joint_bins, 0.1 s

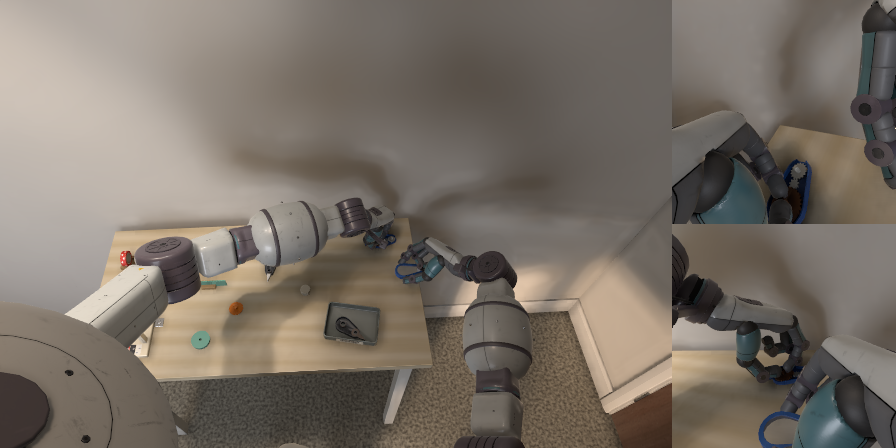R joints 37 32 -21 68 90 -66 -16, 712 -230 47, -29 66 -70, 92 39 0, 18, tips 24 29 153, 22 87 155, 8 46 85. L joints 66 8 -77 60 34 -49 42, 813 -129 8, -1 0 -100, -94 34 1, 0, tips 24 -46 133, 28 -70 135, 9 -55 80. Torso joints 557. Base. Camera 45 -230 1171, 56 17 -82, 27 -96 -1

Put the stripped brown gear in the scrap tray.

128 128 128 128 128 128 128 7 128 128 128 128 128 128 128 128 128 129 132 129 136 128 126 127 0 128 128 128 128 128 128 128 128 128 128 128 128 128
